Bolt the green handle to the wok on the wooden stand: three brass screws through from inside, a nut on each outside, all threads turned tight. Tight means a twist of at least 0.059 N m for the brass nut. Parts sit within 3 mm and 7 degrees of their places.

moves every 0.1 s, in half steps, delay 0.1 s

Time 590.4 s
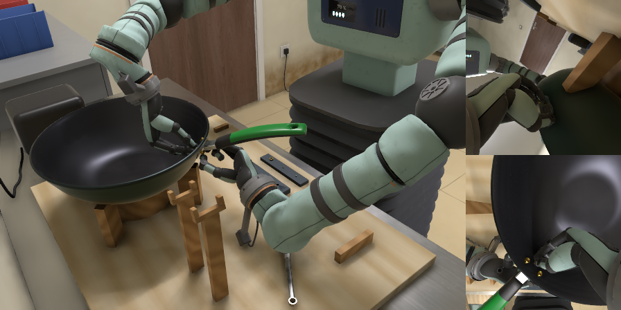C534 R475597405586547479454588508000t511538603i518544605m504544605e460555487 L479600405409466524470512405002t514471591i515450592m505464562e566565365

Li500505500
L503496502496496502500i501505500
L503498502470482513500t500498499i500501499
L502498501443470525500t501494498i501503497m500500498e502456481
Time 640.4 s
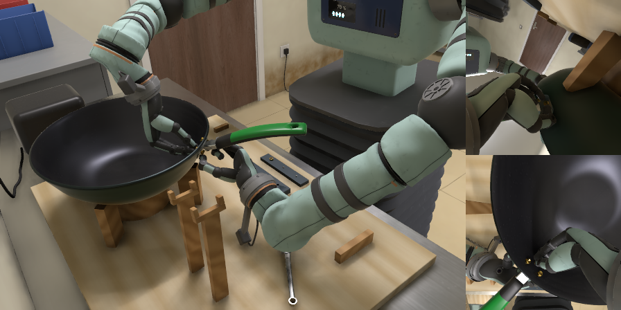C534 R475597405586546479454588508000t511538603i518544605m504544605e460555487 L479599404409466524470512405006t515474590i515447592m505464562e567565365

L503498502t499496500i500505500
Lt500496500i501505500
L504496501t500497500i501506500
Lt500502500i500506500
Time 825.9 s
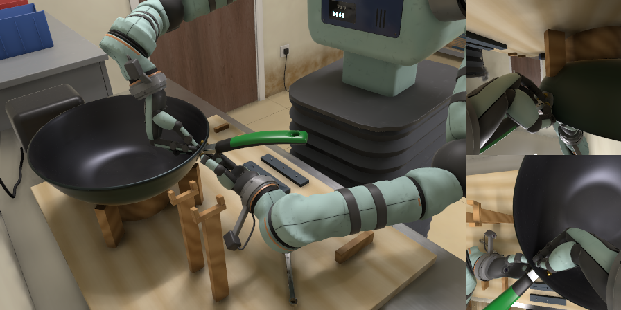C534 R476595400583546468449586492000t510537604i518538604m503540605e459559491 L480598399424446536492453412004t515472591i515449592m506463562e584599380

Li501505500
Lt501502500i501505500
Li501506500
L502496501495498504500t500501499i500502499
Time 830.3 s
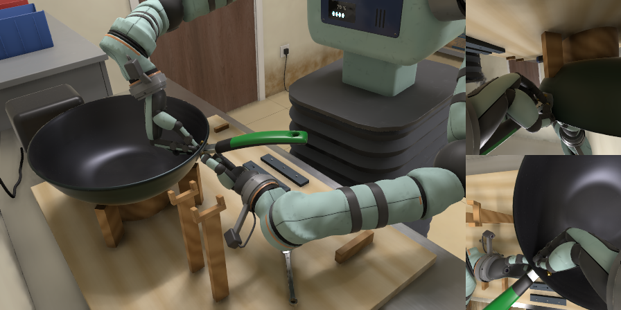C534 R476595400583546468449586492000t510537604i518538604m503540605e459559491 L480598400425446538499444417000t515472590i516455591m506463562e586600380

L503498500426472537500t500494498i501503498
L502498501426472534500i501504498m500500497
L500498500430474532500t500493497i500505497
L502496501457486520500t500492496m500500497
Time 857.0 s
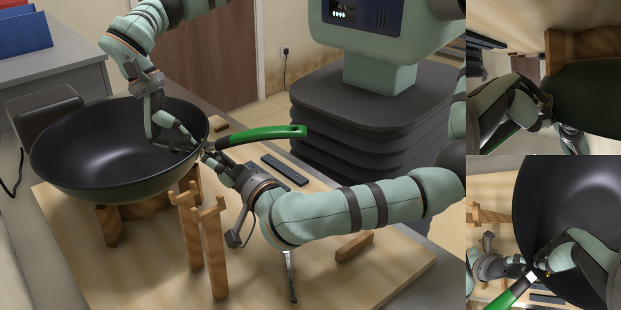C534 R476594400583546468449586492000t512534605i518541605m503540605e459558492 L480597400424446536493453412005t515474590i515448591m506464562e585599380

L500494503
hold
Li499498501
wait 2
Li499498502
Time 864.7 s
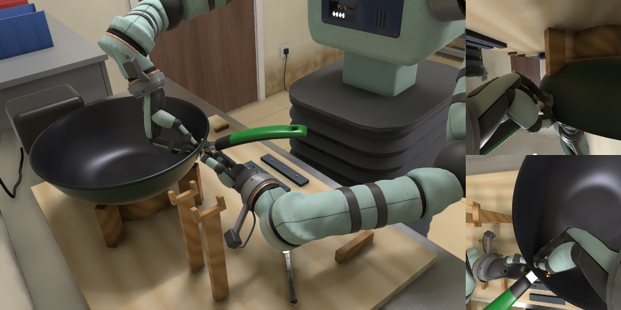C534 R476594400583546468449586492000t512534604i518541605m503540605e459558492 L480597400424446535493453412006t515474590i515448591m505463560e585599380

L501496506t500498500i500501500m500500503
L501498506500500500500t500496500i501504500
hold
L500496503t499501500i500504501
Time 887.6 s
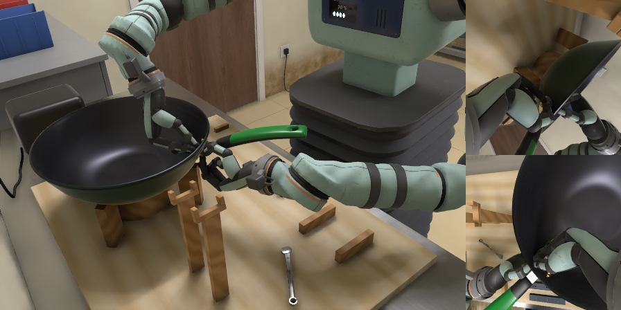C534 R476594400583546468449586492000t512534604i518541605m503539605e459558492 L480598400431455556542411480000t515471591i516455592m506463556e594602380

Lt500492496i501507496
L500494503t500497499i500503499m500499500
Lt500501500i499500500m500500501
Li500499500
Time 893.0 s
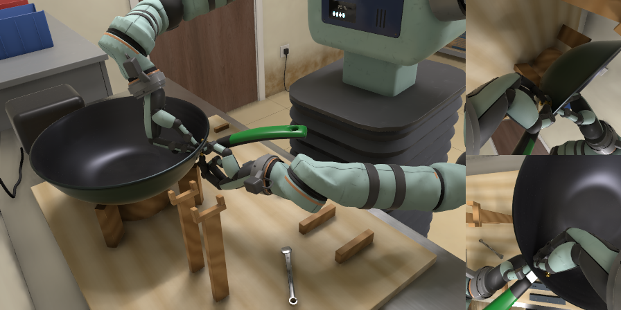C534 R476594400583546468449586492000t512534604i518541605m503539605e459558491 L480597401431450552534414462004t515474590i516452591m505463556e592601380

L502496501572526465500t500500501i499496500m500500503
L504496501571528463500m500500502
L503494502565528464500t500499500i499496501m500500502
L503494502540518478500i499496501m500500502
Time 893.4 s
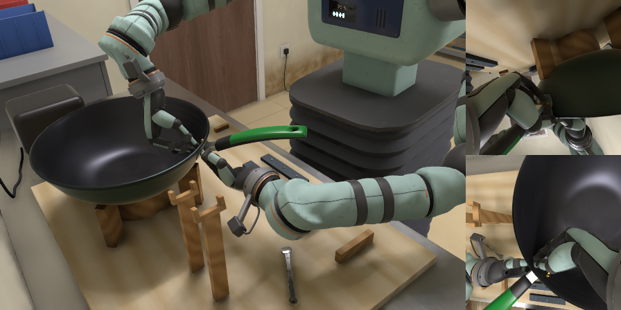C534 R476594400583546468449586492000t512534604i518541605m503539605e459558492 L480597400426445539505438422006t515475591i515450591m505464558e587599379

hold
L502496504i499496502m500500501
Li499496502
Li499495502
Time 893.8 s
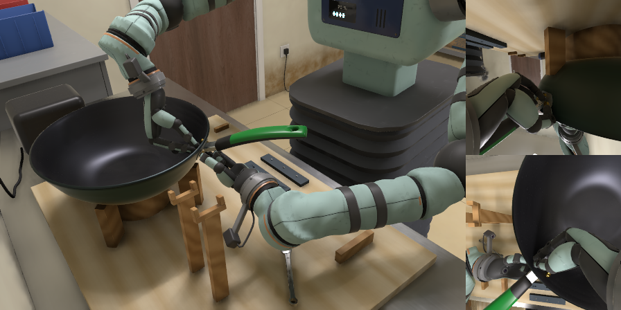C534 R476594400583546468449586492000t512534604i518541605m503539605e459558492 L480597400424446536492453412005t515474590i515449591m505464559e584598379

hold
Li499495502
Li499495502
hold
Li499494502
hold
Li499494503
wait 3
Li499495502m500500502
L501498506t500495500i500503501m500500503e494506511
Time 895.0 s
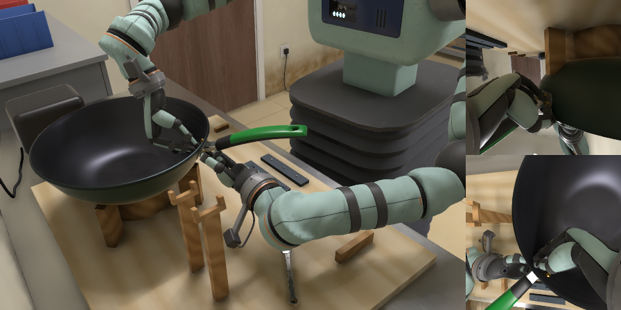C534 R476594401583546468449586492000t512534604i518541605m503539605e459558492 L480597400424446536492453412006t515474590i515448591m505464559e584598379

Li500504500e495510514
L501498506i501505500
Lt500502500i501505500
Li500505500
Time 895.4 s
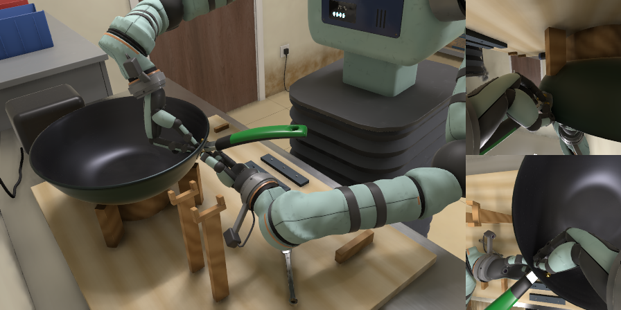C534 R476594401583546468449586492000t512534604i518541605m503539605e459558492 L480597400423446536492453412000t515471590i516452592m505464562e584600381

L500496503495498504500i500505500
L500498503471486518500t500498499i500501499e508508509
L500498503443474532500t500495498i500501498m500500498
L500496500429472537500
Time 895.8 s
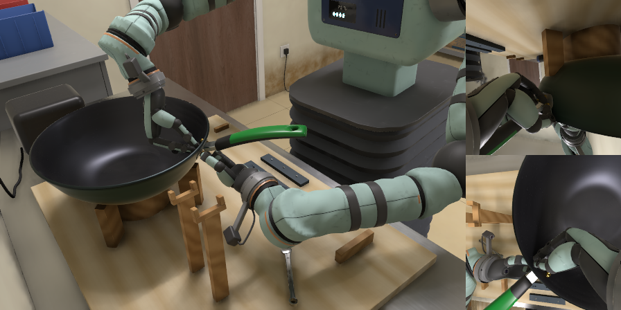C534 R476594400583546468449586492000t512534604i518541605m503539605e459558492 L480597400425445537499445417001t515473590i516456592m505464562e585601381

L500498500426472537500t500494499i500503499m500500497
L502498501425472536500e524518511
L502496501430476532500t501493498i501504499m500500498
L500496503457486520500i501504498m500500498
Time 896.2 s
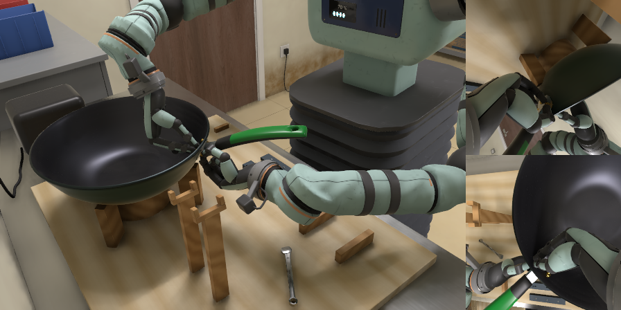C534 R476594400583546468449586492000t512534604i518541605m503539605e459558492 L480598400430450551532414461000t515472591i516455591m506464559e592603383

L500496503484494508500m500500498
hold
Lt500492496i501506497m500500498
hold
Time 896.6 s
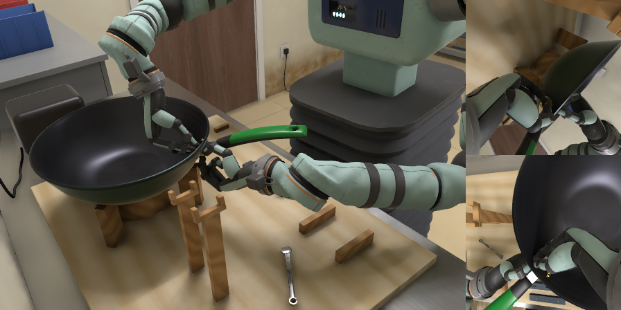C534 R476594400583546468449586492000t512534604i518541605m503539605e459558492 L480598400431455556542412480000t515472591i516455591m506464557e594605383

Lt500494497i500505497
L502494504t500498499i500501499m500500501
Lt500501500i500499500
L502494504t500502500i500498500
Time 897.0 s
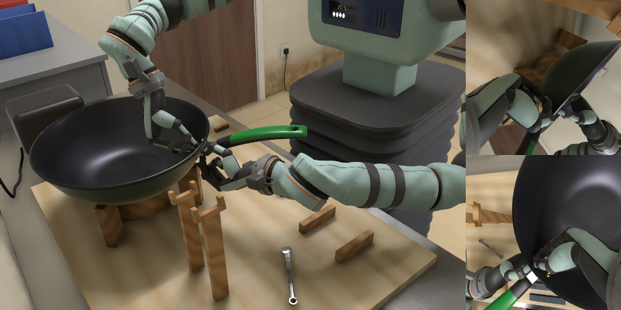C534 R476594400583546468449586492000t512534604i518541605m503539605e459558492 L480598400431454556542412480000t515471591i516455591m506464556e594605383

L502494504508502496500t500503500i500498500
L502496504535512484500t500503500i500497500
L502496501561522473500t500504500i500497500
L502496501573526467500t500502500i499495500m500500501
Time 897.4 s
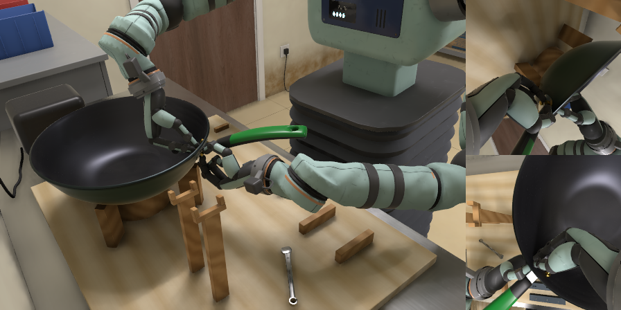C534 R476594400583546468449586492000t512534604i518541605m503539605e459558492 L480597401430452553536412468004t515474590i516452591m506464557e593604383

L503496502572528465500t500499500m500500503
L504496501571528463500i499497501m500500504
L503494502564526466500i499497502
L503494502537516481500i499497502
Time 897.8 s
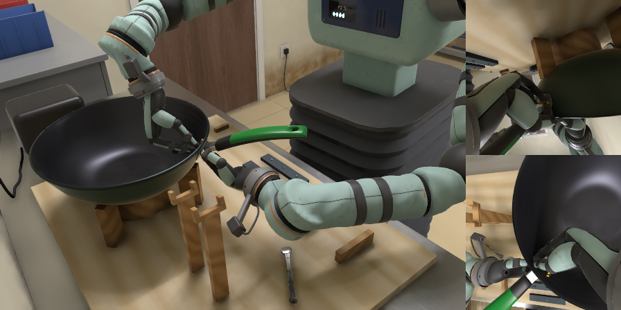C534 R476594400583546468449586492000t512534604i518541605m503539605e459558492 L480597400426445539504439421006t515475590i515449590m506464560e586601381

L502494501512506494500i499496502
Li499496502
Li499496502
Li499496502
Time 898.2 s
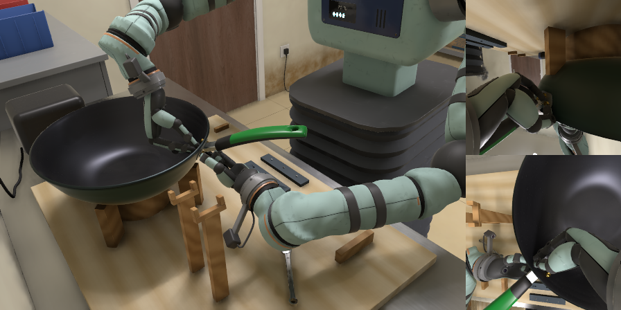C534 R476594400583546468449586492000t512534604i518541605m503539605e459558492 L480597400424446535492454412005t515474590i515449591m506464561e584600381

Li499495502
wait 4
Li500495502
hold
hold
Li499495502
hold
Lt500499500i499497502m500500501
L501498506t500495500i500503501
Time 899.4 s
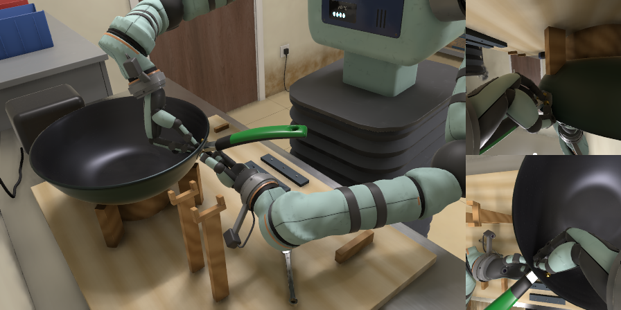C534 R476594400583546468449586492000t512534604i518541605m503539605e459558492 L480597400424446535492454412006t515474590i515448591m506464561e584600381

L500498507i500504500
Li501505500
Lt500502500i501505500
Li501505500
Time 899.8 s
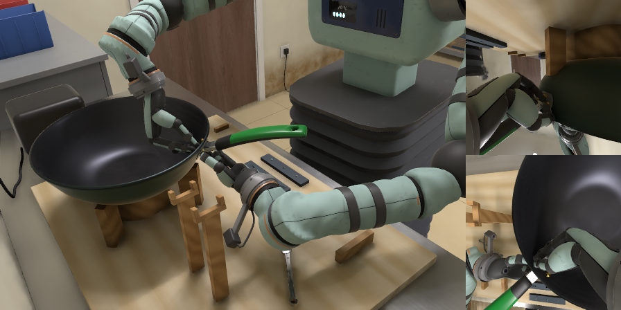C534 R476594401583546468449586492000t512534604i518541605m503539605e459558492 L480597400424446535492454412000t515471591i516453591m506464562e584600381

Lt500500499i499500500
L500496503477490513500t500495498i500502499m500500499
L500498503447478530500m500500498
L500498500431472538500
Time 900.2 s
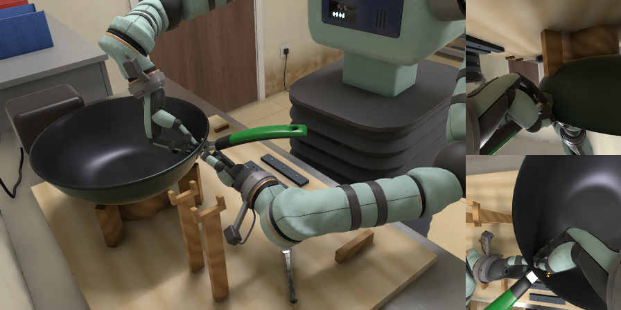C534 R476594401583546468449586492000t512534604i518541605m503539605e459558492 L480597401426445540504438422000t515472590i516455591m506463561e586601381

L500498500427470540500t501494498m500500498e527516511
L500498503424472537500i501503498m500500498
L500496503423472534500t501493498i501504498m500500497
L500496503446480524500t500493497
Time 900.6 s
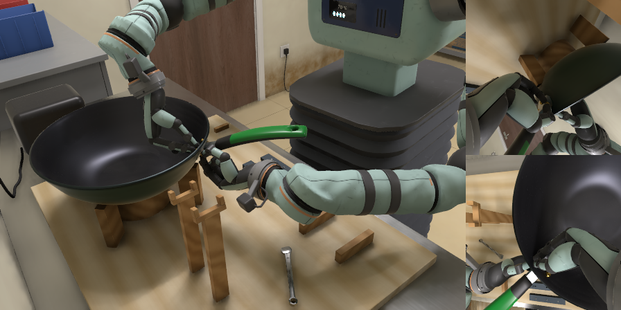C534 R476594400583546468449586492000t512534604i518541605m503539605e459558492 L480598401431451552533413463000t516472590i516455591m506463559e591603382

L500494503476492512500i501505497m500500498
Lt499492497i501506496m500500498
Li501507496m500500498
hold
Lt500497499i500503499
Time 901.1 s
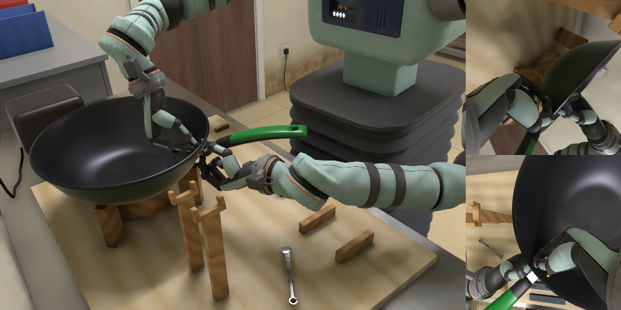C534 R476594400583546468449586492000t512534604i518541605m503539605e459558492 L480598401431455556542411480000t515471590i516455592m506463556e594604382

L500494503t501500500i501500500m500500501
Lt500501500i500499500
L500494503500500500500t500503500i500498500
L500494503522508491500t500503500i499497500
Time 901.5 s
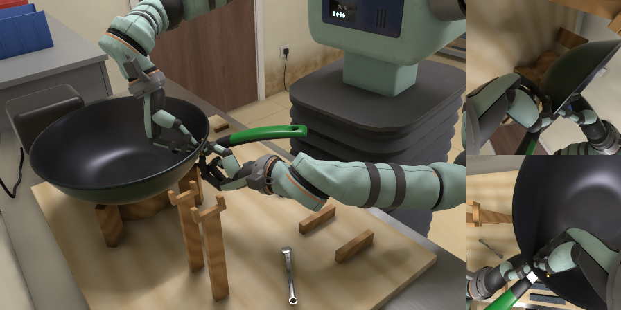C534 R476594400583546468449586492000t512534604i518541605m503539605e459558492 L480597401431454556542411480000t515471590i516454592m506463556e594604382

L502494501553518477500t500504500i500496500
L502496501569524469500i500496500e470492500
L503496502572526465500t500501500
L503494502572528462500t500499500i500498500
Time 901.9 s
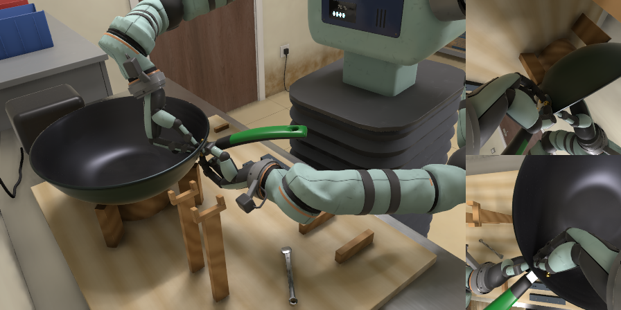C534 R476594400583546468449586492000t512534604i518541605m503539605e459558491 L480597401429447546520422441006t515475590i516450591m506463556e589602381

L503492502571530463500
L505492504549520475500
hold
L500494503503502500500i499498502
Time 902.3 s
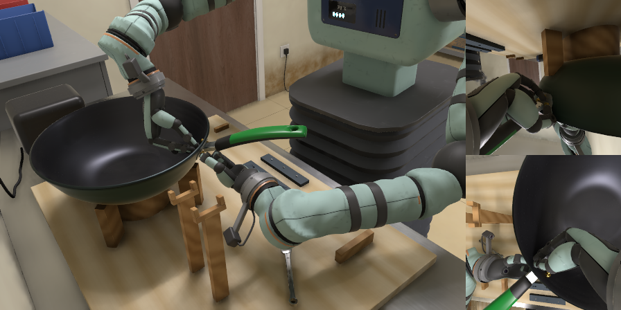C534 R476594400583546468449586492000t512534604i518541605m503539605e459558492 L480597400424446535494452413005t515474590i516450590m506463556e585600381

L500496503
hold
Lt500499501m500500505
Lt500495501i500503501m499500506
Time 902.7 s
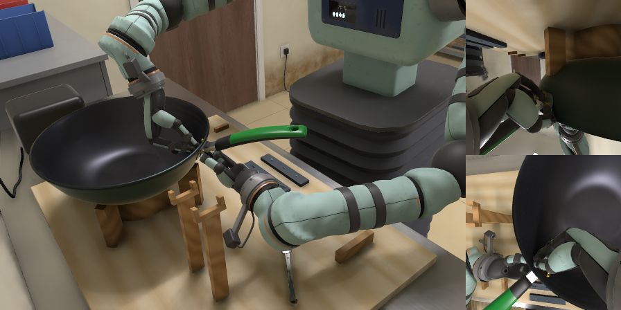C534 R476594400583546468449586492000t512534604i518541605m503539605e459558492 L480597400424446535492454412005t515474590i516450591m506463556e584600381

L501496506i500504501
Lt499495500i500504501m500500502
Lt499501499i500504500
Lt500499499i500501500
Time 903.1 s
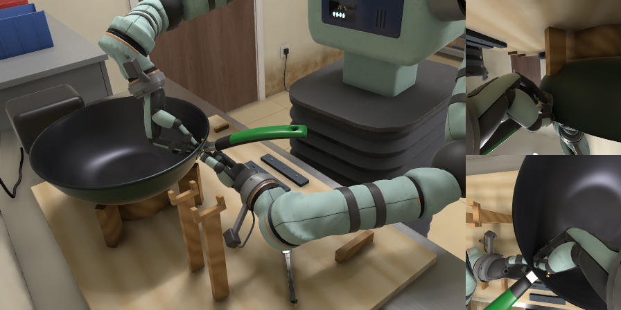C534 R476594400583546468449586492000t512534604i518541605m503539605e459558492 L480597400424446535492454412000t515471591i516454592m505464562e584600381

Lt501496498i501503498m500500499
L500496503477490513500m500500498
L500498503448478528500t500495498
L499498502431472538500m500500498
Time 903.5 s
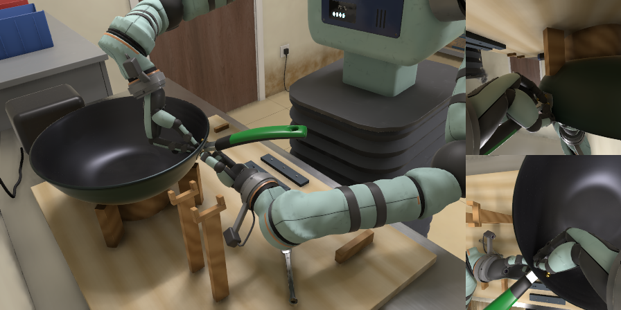C534 R476594400583546468449586492000t512534604i518541605m503539605e459558492 L480597400425445537496448415000t515472591i516455591m505464561e585600381

L499498502425470538500t500495498i500503499m500500498
L499498502424470537500t500494498m500500498e526514509
L499496502423472534500i500504498m500500498
L500496503446482524500t501493497i501505497m500500498
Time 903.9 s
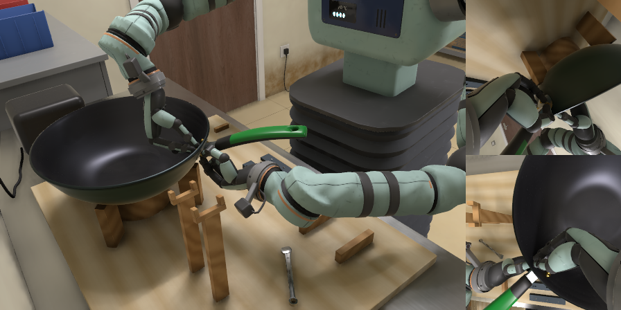C534 R476594400583546468449586492000t512534604i518541605m503539605e459558492 L480597400430449550530416456000t515471590i516455591m506464559e591603382

L500496503476492512500
Lt501492496i501506496m500500498
hold
Lt501490496i501507496m500500498
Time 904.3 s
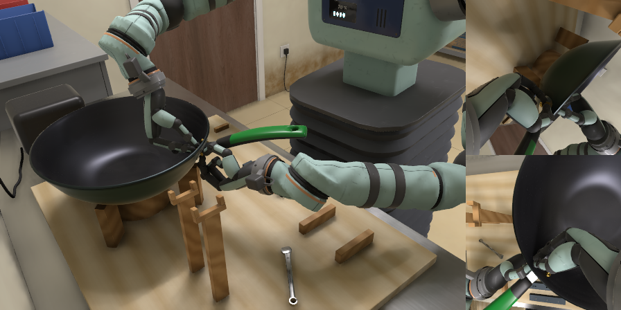C534 R476594400583546468449586492000t512534604i518541605m503539605e459558491 L480598401431455556542411480000t515471590i516455591m506464557e594604382

Lt501491496i501506496
L500494503t500496499i500503499
Lt500501500i500499500m500500501
L502494501
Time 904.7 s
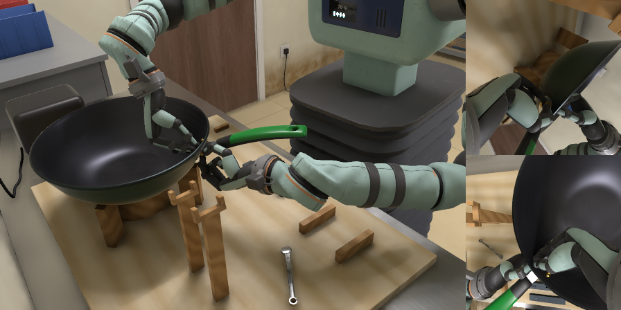C534 R476594400583546468449586492000t512534604i518541605m503539605e459558491 L480598401431455556542411480000t515471591i516455591m506464555e594604382

L502494501500500500500t500503500i500498500
L502494504526508489500t500503500i500497500
L502494504555520477500t500504500i499496500
L502496501569526469500
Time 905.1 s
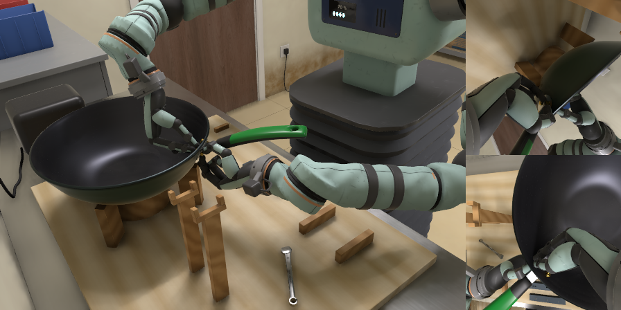C534 R476594400583546468449586492000t512534604i518541605m503539605e459558491 L480597401430451553535413465004t515474590i516452591m506463556e593603382

L503496500572526465500
L503494502572528462500
L503494502568528464500t500499500
L502492501545520477500t500498500
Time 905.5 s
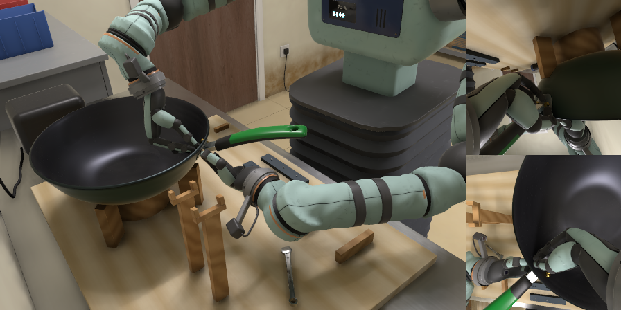C534 R476594400583546468449586492000t512534604i518541605m503539605e459558492 L480597400424446537497446416006t515476590i515451590m506463556e585599380

L500494503517508491500
hold
hold
hold
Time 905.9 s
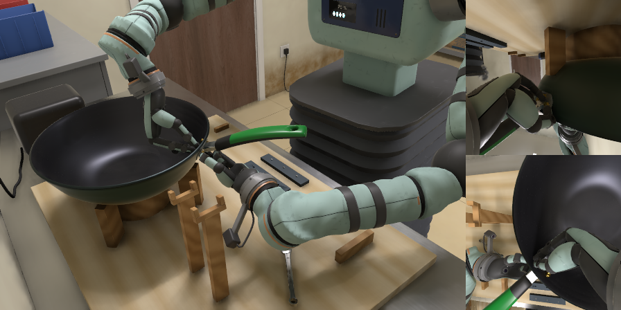C534 R476594400583546468449586492000t512534604i518541605m503539605e459558492 L480597400423447535492453412005t515474590i515451590m506463556e584599380

Li499499501
L502496504t500495500i500503501m500500506
hold
L502496504t500495500i500504501
Lt500501500i500504501
Lt500500499i500503500
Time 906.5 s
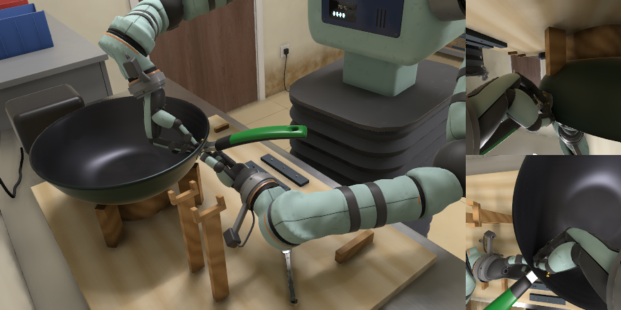C534 R476594400583546468449586492000t512534604i518541605m503539605e459558492 L480597400423446535492453412000t515471591i516454591m506464561e584599380

Lt501496498i501502498
L500496503484492511500m500500498
L500496503455480526500t501494498i501503498e515512507
L500498503435474536500i500503499m500500497
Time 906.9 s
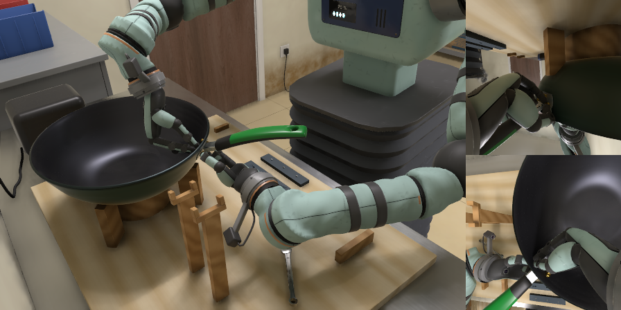C534 R476594400583546468449586492000t512534604i518541605m503539605e459558492 L480597400424446536496449414000t515472590i516455591m506464561e585599380

L499498502428472538500
L499498502424472537500t500494498m500500498
L499496502423472534500t500493497i501504498m500500498
L500496503441478528500
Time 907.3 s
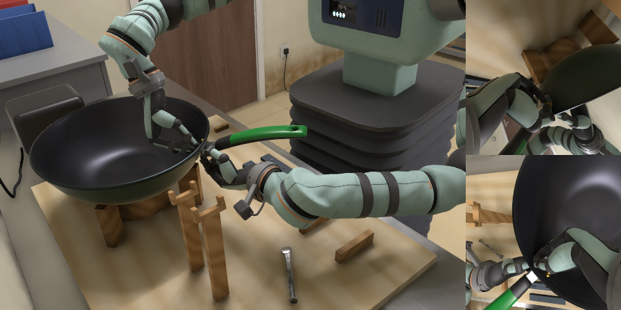C534 R476594400583546468449586492000t512534604i518541605m503539605e459558492 L480597400430449550528416453000t515471591i516455591m506463559e591602381

L500494503472490514500t500492496i501505497m500500498
hold
Lt501491496i501507497m500500498
hold
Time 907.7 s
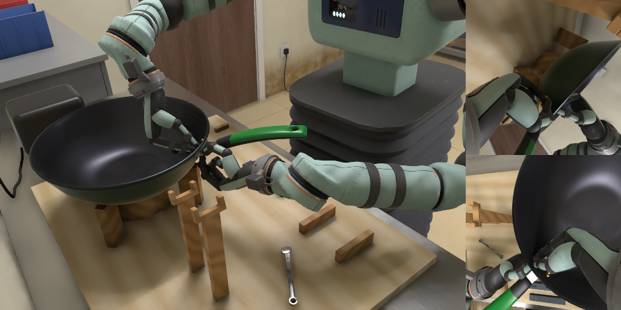C534 R476594400583546468449586492000t512534604i518541605m503539605e459558492 L480597400431454556542411479000t515471590i516455591m506463556e594603382

Lt501495498i501504498
Lt500500499i500500499m500500501
L502494504t500501500i500499500
Lt500502500i500498500
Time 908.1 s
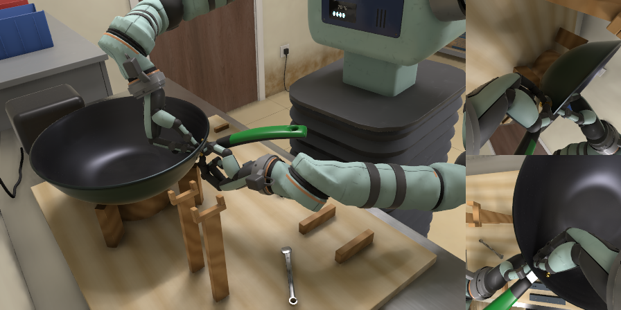C534 R476594400583546468449586492000t512534604i518541605m503539605e459558492 L480597400431454556542412479000t515471590i516454591m506463555e594603382

L500496503515506494500t500503500i500497500
L500496503546516480500t500504500i500497500
L503496502569524469500t499504500i499497500
L503494502574526466500t500502500i499497500m500500501
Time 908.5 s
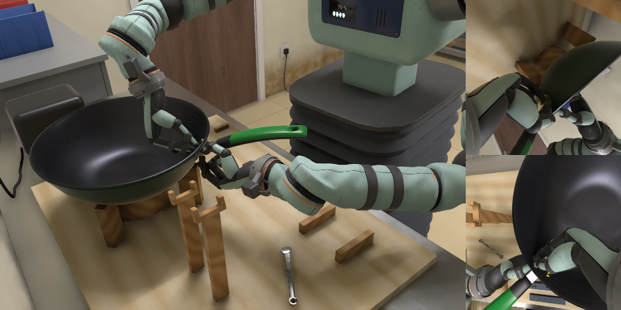C534 R476594400583546468449586492000t512534604i518541605m503539605e459558491 L480597401430449550530415456005t515474590i516451591m506463556e591602381

L503496502571528463500m500500502
L503494502569530462500t500499500
L502492501555522471500i499497501
L502494501525510487500i499497502
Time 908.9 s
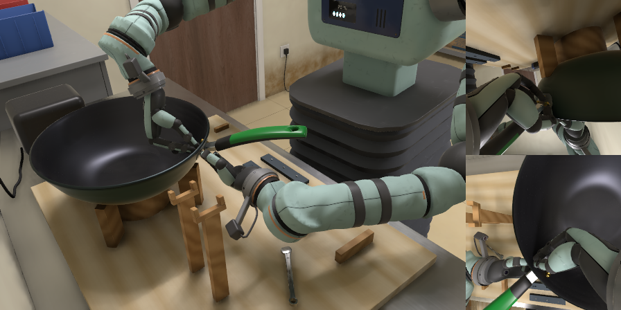C534 R476594400583546468449586492000t512534604i518541605m503539605e459558492 L480597400424446537496447415006t515475590i515450590m506463558e585599380

Li499497502
Li499497502
L500496503499500502500
hold
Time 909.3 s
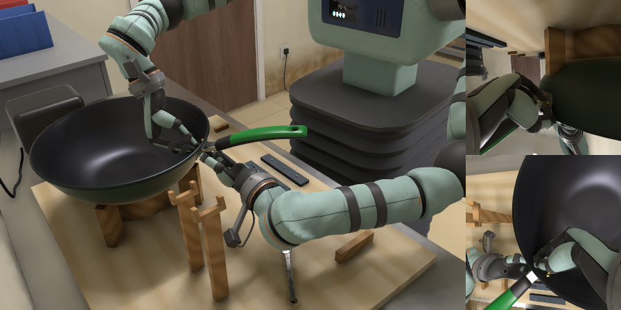C534 R476594400583546468449586492000t512534604i518541605m503539605e459558492 L480596400423446535492453412006t515474590i515449591m506463558e584599380

Li499497502
L501496506t500495500i500503501m499500504
L501498506
L501498506i500504501
Lt500502500i500504500
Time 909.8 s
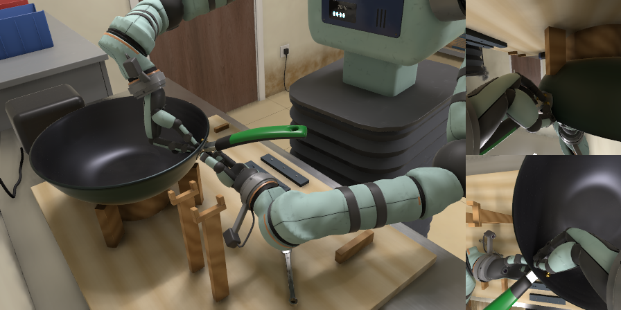C534 R476594400583546468449586492000t512534604i518541605m503539605e459558492 L480597400424446536492453412002t515472590i515451591m505464561e584599380

L499496504t500502500i500505500m500500501
Li501505500
L500496503483492509500t500498499i500501499
L499496502455480526500t501495498i501502498m500500499e517512508
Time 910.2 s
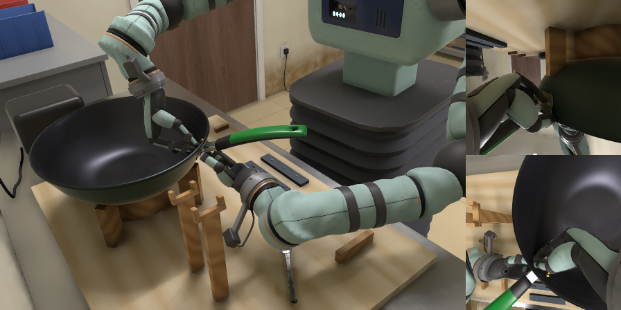C534 R476594400583546468449586492000t512534604i518541605m503539605e459558492 L480597400424446536493452413001t514473590i516456592m505464562e585599380

L499498502434472537500m500500498
L499498502427470540500t500495499i500503499m500500497
L500498500426472537500
L500496500423474534500t500494498i500504498m500500498
